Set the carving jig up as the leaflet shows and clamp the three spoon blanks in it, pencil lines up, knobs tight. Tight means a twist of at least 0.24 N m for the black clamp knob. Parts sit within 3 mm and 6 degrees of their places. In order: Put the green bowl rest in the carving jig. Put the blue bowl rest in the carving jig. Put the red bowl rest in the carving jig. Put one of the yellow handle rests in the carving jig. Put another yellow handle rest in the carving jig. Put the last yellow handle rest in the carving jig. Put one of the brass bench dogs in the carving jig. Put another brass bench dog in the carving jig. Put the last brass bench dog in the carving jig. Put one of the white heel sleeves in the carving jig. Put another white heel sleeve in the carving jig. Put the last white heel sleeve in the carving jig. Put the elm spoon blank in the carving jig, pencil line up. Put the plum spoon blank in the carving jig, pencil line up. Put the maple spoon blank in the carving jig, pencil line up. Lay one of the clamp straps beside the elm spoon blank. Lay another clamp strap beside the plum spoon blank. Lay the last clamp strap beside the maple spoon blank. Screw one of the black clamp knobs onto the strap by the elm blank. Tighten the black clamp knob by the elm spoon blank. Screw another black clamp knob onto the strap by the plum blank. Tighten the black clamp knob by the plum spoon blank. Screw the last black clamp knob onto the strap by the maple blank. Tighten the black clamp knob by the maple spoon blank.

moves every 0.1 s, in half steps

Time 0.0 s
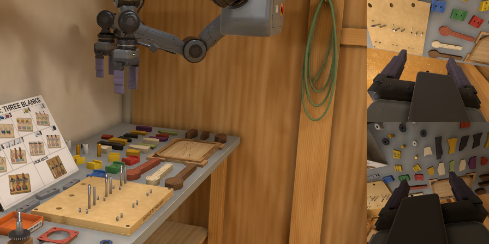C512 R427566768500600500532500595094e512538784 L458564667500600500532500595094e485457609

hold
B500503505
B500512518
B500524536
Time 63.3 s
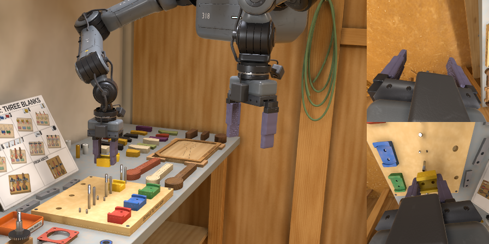C512 R446613627500600500403500523039e426517692 L538564518500600500441500581094e601457508

R490546435500520500500e511526433
R494568466500510500500e514528458
R496574489e518530481
R500562502e515526495
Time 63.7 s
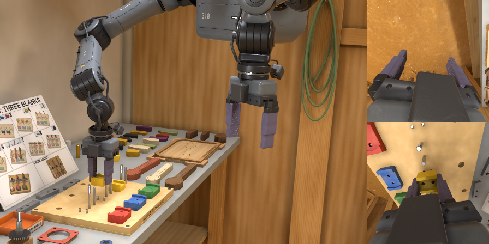C512 R445626618500600501405500532039e429523682 L538564518500600500441500581094e601457508

R500538502e511516498
R500518502e504506501
R500506502
hold
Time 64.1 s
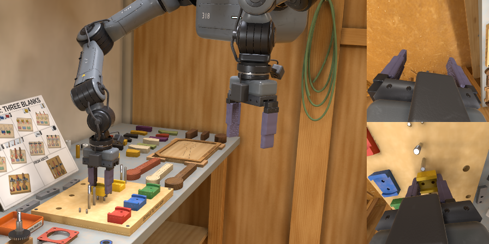C512 R445632618500600500405500532039e430525681 L538564518500600500441500581094e601457508

R500500500500502500500
hold
hold
R502502500500498500500
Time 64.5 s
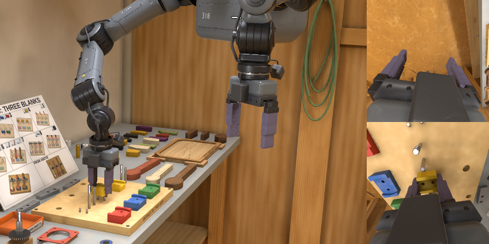C512 R445632618500600500405500533039e430526681 L538564518500600500441500581094e601457508

R502508502500496500500
R502512502
R502512500
R500512498
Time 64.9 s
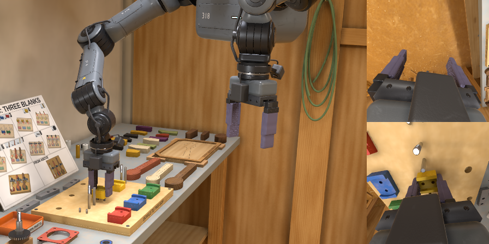C512 R445634618500600500405500531039e431526681 L538564518500600500441500581094e601457508

R500514500
R500514500
R500514500
R500508500
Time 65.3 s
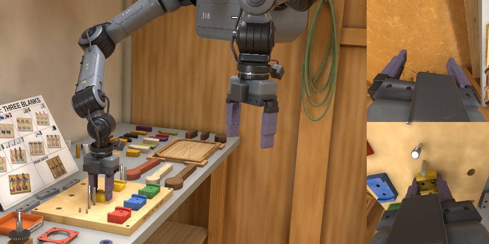C512 R445637618500600500405500531039e432528680 L538564518500600500441500581094e601457508

hold
hold
hold
R500502500500500500515
R500502500500500500507
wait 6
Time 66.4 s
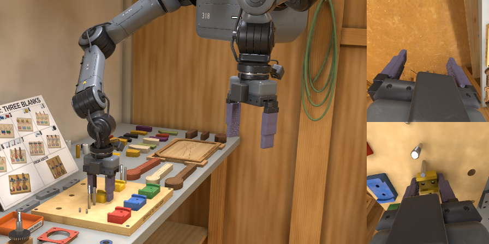C512 R445637618499600500405499531046e432528680 L538564518500600500441500581094e601457508

R500496500
R500480500
R501462504
R509448518500498500500
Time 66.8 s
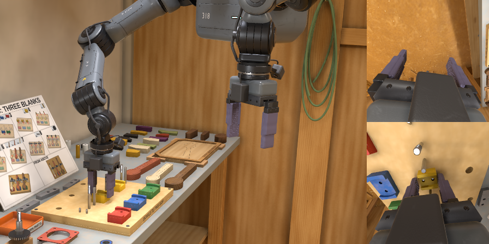C512 R445633619499600500405500531046e431526682 L538564518500600500441500581094e601457508

R519444538500496500510
R528458567500494500500
R534474588500494500500e491474576
R533484600500492498500
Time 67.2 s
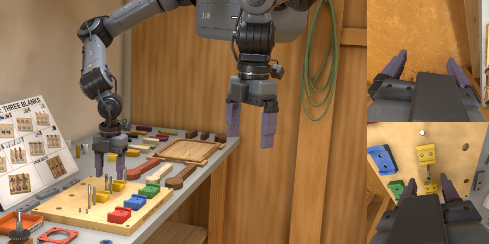C512 R451624632499600500404499527056e428521695 L538564518500600500441500581094e601457508

R525488601500492500500
R520494604500492500500
R516496605500492498500
R508496604500494498500
